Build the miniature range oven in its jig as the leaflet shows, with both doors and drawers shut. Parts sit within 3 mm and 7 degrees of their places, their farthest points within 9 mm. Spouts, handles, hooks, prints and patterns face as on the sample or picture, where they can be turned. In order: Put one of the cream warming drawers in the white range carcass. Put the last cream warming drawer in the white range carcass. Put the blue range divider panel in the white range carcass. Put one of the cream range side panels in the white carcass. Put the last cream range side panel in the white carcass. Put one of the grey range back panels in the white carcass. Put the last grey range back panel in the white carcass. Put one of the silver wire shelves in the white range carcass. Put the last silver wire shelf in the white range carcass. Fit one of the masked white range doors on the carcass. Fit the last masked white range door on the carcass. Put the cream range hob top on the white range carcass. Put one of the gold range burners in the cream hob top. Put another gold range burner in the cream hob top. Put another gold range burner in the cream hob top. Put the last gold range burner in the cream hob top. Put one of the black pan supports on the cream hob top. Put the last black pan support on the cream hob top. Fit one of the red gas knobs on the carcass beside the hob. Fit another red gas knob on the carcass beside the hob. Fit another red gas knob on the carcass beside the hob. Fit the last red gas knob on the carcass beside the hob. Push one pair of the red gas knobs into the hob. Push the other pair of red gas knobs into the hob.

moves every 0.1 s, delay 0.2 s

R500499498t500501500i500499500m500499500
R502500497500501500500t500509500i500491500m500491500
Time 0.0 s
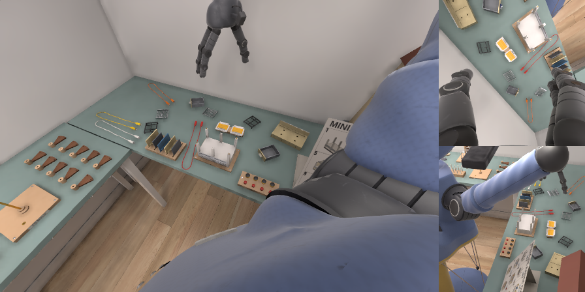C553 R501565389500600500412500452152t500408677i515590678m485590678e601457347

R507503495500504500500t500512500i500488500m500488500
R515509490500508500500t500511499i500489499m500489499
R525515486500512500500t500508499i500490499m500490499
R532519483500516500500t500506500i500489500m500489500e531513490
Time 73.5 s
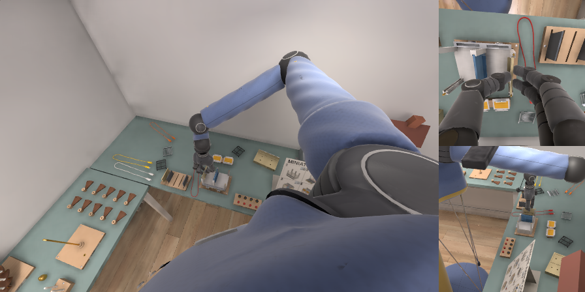C553 R474706359496600499404496529000t500489676i515510678m485510678e568574395

hold
Rt500508497i500493497m500494498
R499498499t500503499i500498499m500498499
Rt500499500i500501500m500501500
Rt500498500i500502500m500502500
R500498498t500497500i500503500m500503500
Rt500497500i500503500m500503500
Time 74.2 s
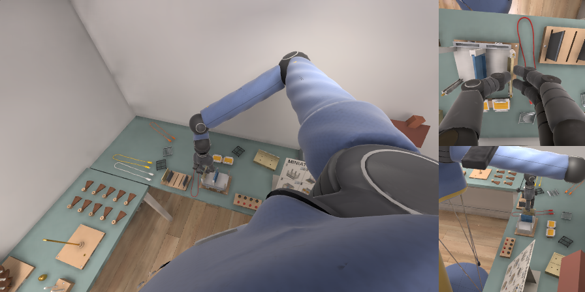C553 R474706359496600499404496529002t500487676i515511678m485512678e568574395

Ri500504500
Rm500502500
R500495499t500499500
R500491499t500499500
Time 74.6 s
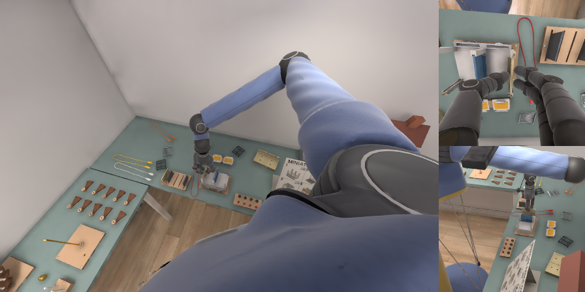C553 R474706358496600499404496529008t500484676i515515678m485514678e568574395

R499485499m500501500
R499482499t500499500
R499484499
R500489498
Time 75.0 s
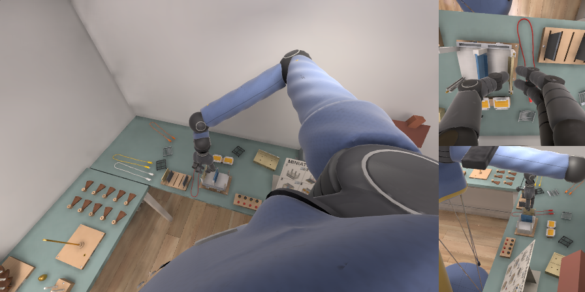C553 R474703358496600499404496529010t500483676i515516678m485515678e568572395

R500494498
Re500497500
hold
hold
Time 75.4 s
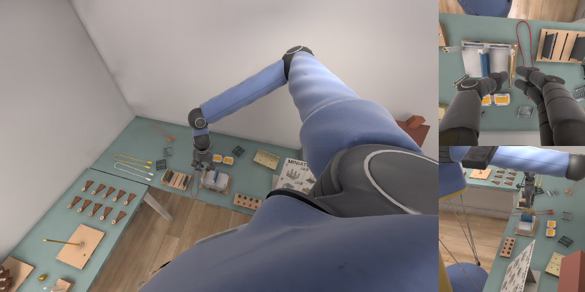C553 R474698358496600499404496529011t500482676i515516678m485516678e569569395

R494497499
R486495499
R473495499501500500500
R461497500
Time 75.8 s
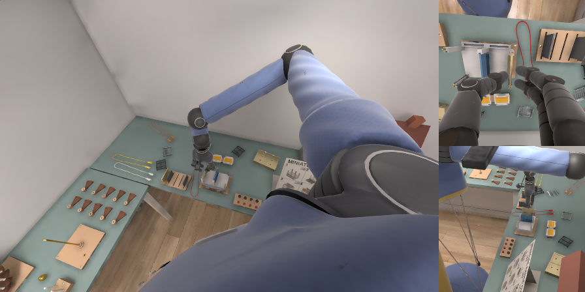C553 R473698358496600499404496529011t500482676i515516678m485516678e568569395

R452500500e455501504
R449502500
R448503500
R450505499
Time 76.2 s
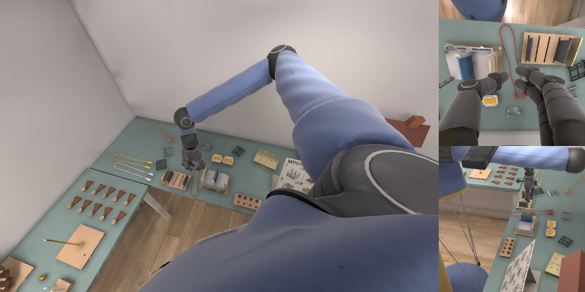C553 R454697359496600500404496529011t500482676i515516678m485516678e546569397

R450506499501500501500e453507495
R450507500502499501500
R454508500
R461509499
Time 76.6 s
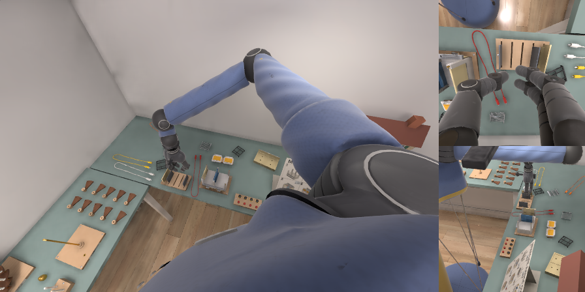C553 R435700360496600500404496529011t500482676i515516678m485516678e531572396

R469510499
R476510499
R484509499
R490507499e491504497
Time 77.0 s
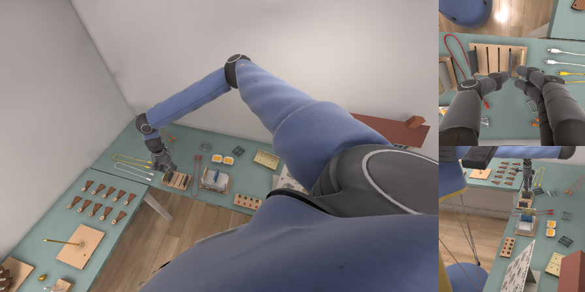C553 R418704360496600500404496528011t500482676i515516678m485516678e515576393

R494506499
R495504499
hold
hold
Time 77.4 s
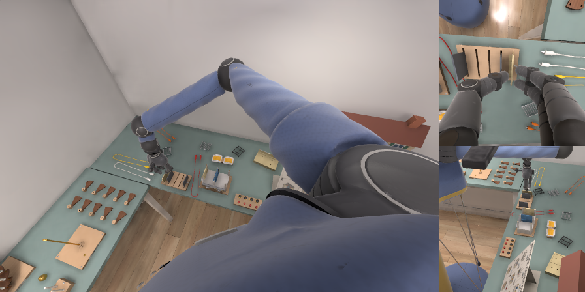C553 R413708360496600501404496528011t500482676i515516678m485516678e510578392

hold
hold
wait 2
R500502499500500498500
R500505498499500496500
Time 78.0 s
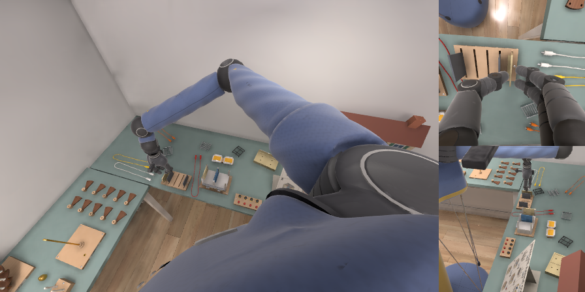C553 R412709361495600501404495528011t500482676i515516678m485516678e509579391

R500508498
R500511499500500498500
R500511499
R498509499t500504500i500495500m500496500
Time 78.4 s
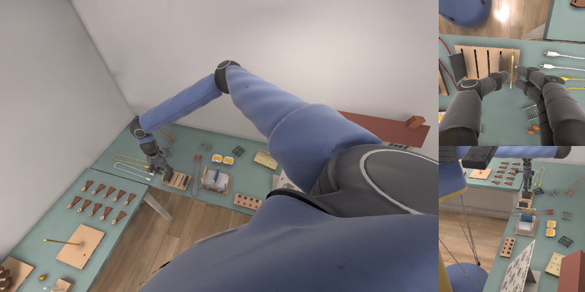C553 R413712361499600500404499528011t500482676i515516678m485516678e506581390

R498506499t500505500m500495500
R498503499t500505500i500494500
Rt500505500i500494500m500495500
Rt500499500i500499500m500495500
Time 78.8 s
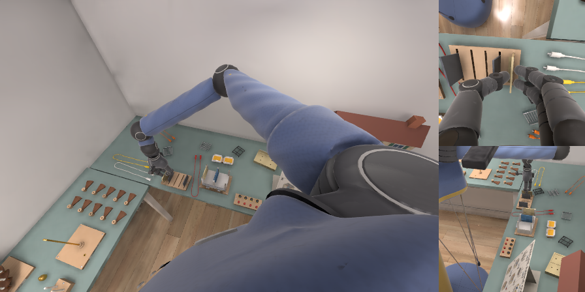C553 R412716361500600500404500528004t500486676i515512678m485513678e505583389

Rt500502499i500498499m500499499
Rt500507497i500495497m500497498
Rt500512495i500492496m500494497
Rt500512495i500491496m500492497
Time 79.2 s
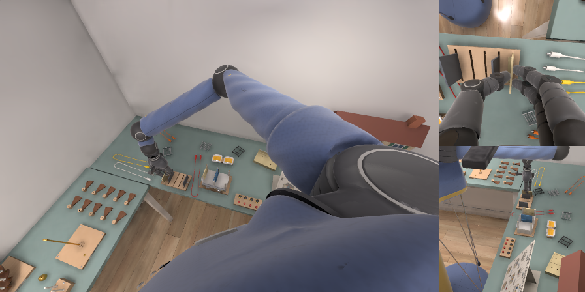C553 R412716361500600500404500528002t500486677i515510678m485510678e505583389

R500496498
R500492498
R500491499
R500492499
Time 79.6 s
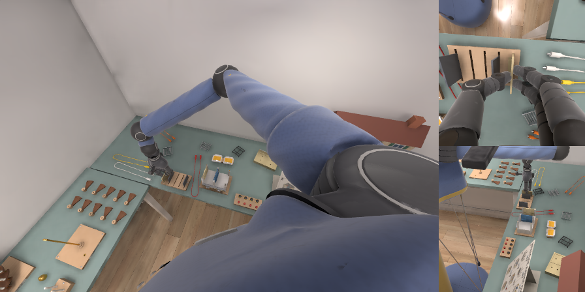C553 R412715361500600500404500528000t500488676i515510678m485510678e505583389

R500493499
R499495499
R499497499
hold
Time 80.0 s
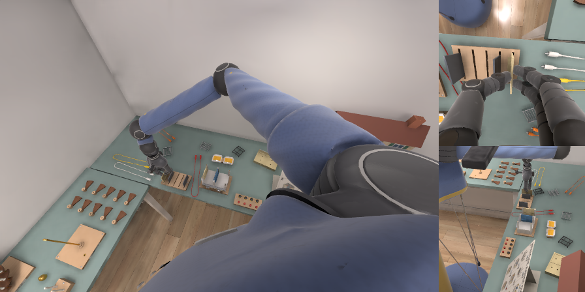C553 R412712361500600500404500528000t500489676i515510678m485510678e506581390

R500498499
hold
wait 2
R500493498e499494501
R500484498
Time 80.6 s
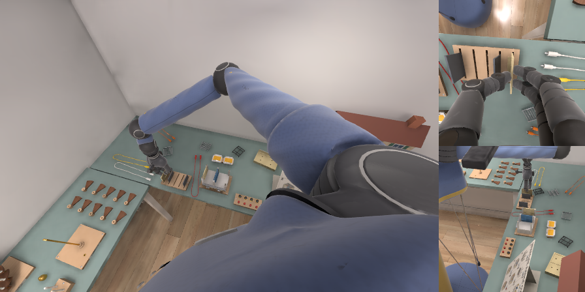C553 R412712361500600500404500528000t500489676i515510678m485510678e506581390

R500472499
R502465498500498500500
R507465498500492500500
R514472496499486499500e512477507
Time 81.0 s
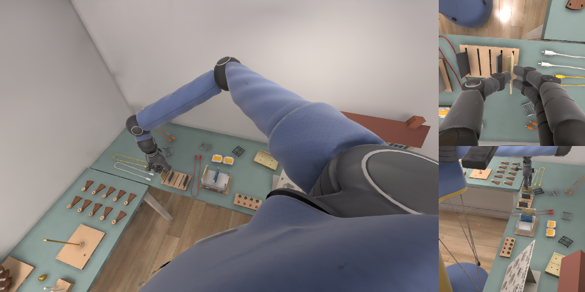C553 R412704361500600500404500528000t500489676i515510678m485510678e506577391

R518480496499483499500
R519485496500482499500
R519489496500481499500
R519491497500482499500
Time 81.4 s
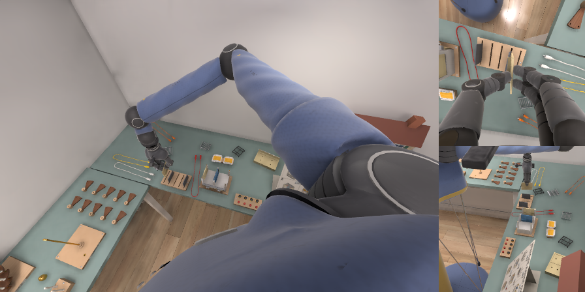C553 R419693360500600500400500507000t500489676i515510678m485510678e511567394

R519492497499482500500
R519492496499482500500
R519493496500482499500e512490503
R518494496500482499500e512489503
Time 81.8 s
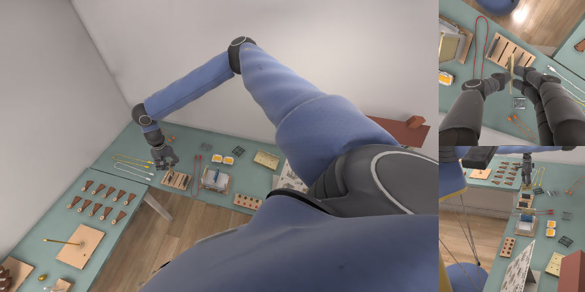C553 R428689358500600499403499476000t500489676i515510678m485510678e520562396

R518494496500482499500e514491503
R519495497500482500500e517492503
R519495496499482500500
R519495496499483499500
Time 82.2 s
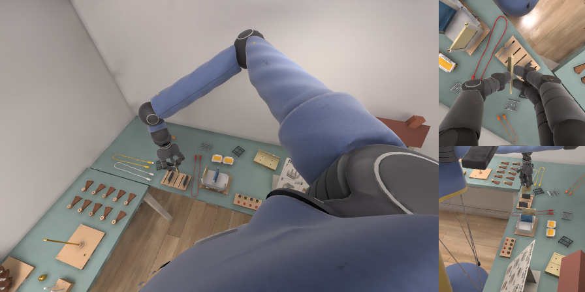C553 R437687357500600500413500450000t500489676i515510678m485510678e526557397

R518495497500483499500
R518496497500482500500m500491496
R519496496500482500500
R519496495499482499500
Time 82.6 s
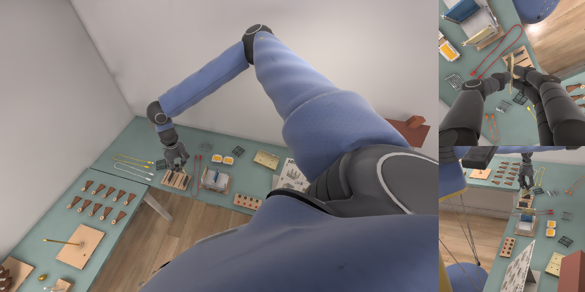C553 R445686356500600499430500429000t500489676i515510678m485510678e532554398

R519497496499482499500e516492502
R519497496500482500500
R518496497500482500500
R519496496500482499500
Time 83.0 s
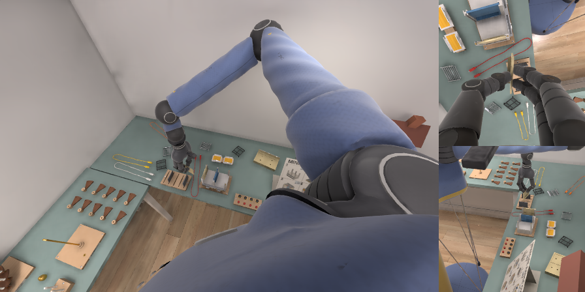C553 R453684355500600499452499412000t500489676i515510678m485510678e539551399

R519497496500482499500
R518497496499482500500
R519497497499483500500e519496500
R519498496500483500500e516495500
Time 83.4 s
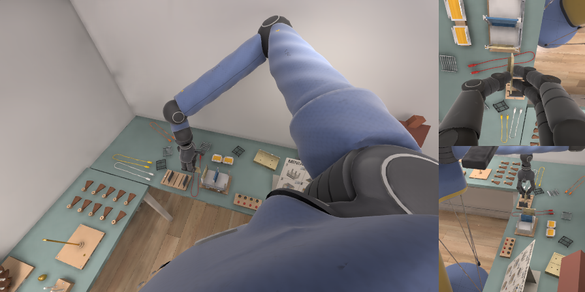C553 R461684354501600499475499403000t500489676i515510678m485510678e543549399

R519498496500482500500e518495499
R518498496499482500500
R519497496499482499500
R519496497500482500500
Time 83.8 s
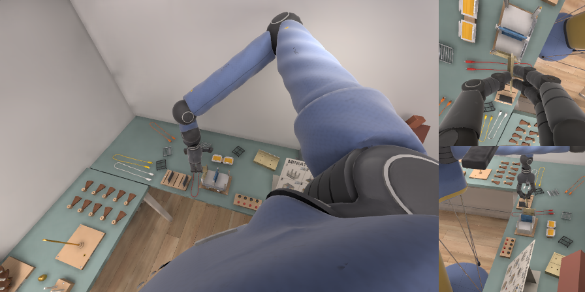C553 R470682353501600498505498400000t500489676i515510678m485510678e553546398

R518499496500482500500
R519499496500482500500e518498498
R519499496500482499500e519496499
R519499496499482500500e520498497
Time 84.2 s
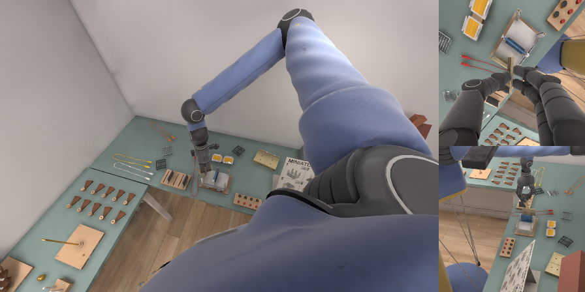C553 R478682352501600498532498405000t500489676i515510678m485510678e560545398

R518500496499482500500
R519500496500482500500
R519498497500482500500
R518500496500483500500e528510495
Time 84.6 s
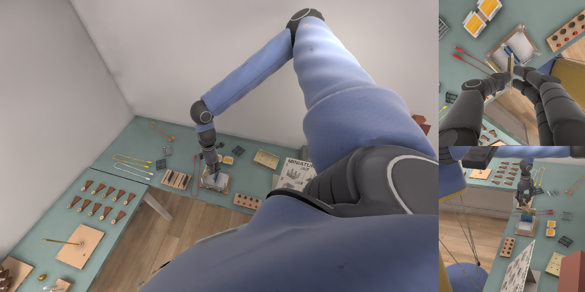C553 R487683351501600498557498418000t500489676i515510678m485510678e568544397

R518500495499483500500e532516494
R519501495499482499500
R519501497500482500500
R518503496500483500500
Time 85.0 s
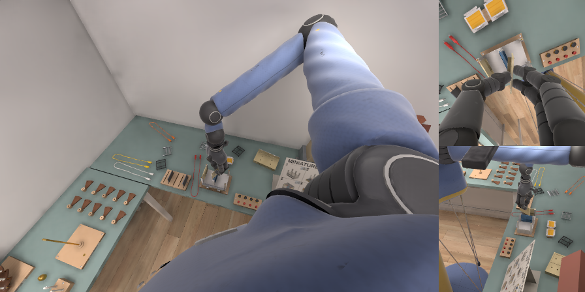C553 R494684349502600497575497434000t500489676i515510678m485510678e576548395

R517502496500484500500
R516503496500485500500
R512504497500488500500
R509504498500491500500e520512494
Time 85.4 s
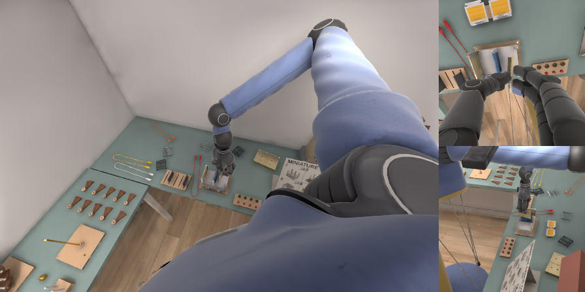C553 R503686348502600498591497458000t500489676i515510678m485510678e586550392

R507503498500493500500e519516492
R505503498500495500500e515512494
R503502498500497500500e512507496
R502501498500498500500e508504496
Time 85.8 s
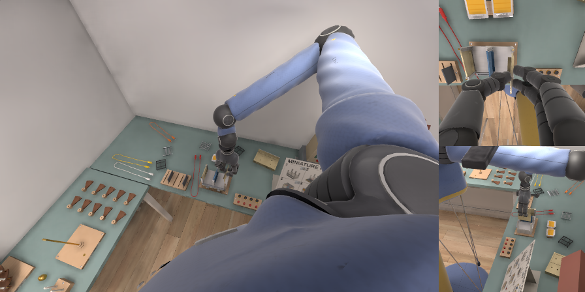C553 R506688348502600498595498468000t500489676i515510678m485510678e592555390

hold
hold
hold
hold
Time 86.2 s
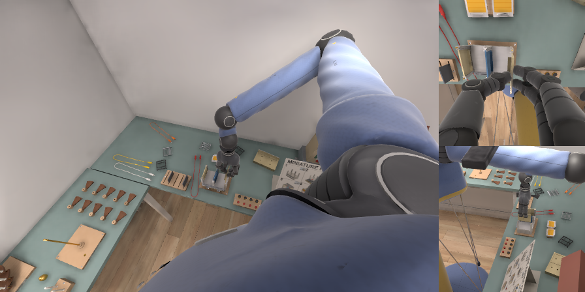C553 R507689348502600498595497470000t500489676i515510678m485510678e593556390

R500499499500499500500
hold
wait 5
R499502498
R499505499
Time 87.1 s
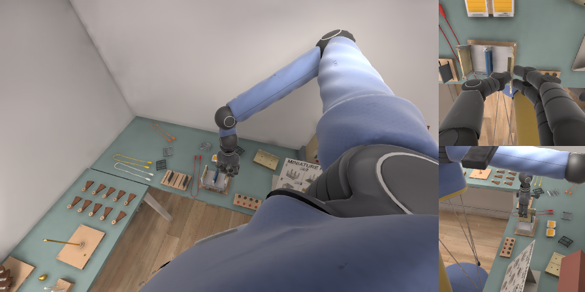C553 R507689348502600498596497471000t500489676i515510678m485510678e593556390

R499506499
R499505499
R500504499
R500503498
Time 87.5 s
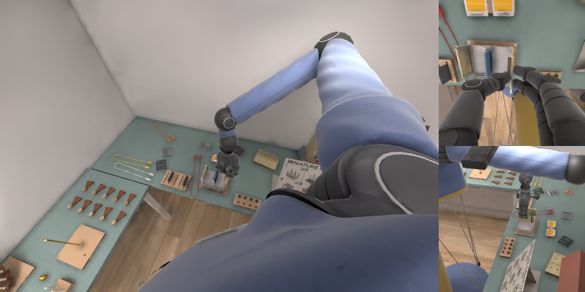C553 R507691348502600498596497471000t500489676i515510678m485510678e592558390

R500502498
hold
hold
hold
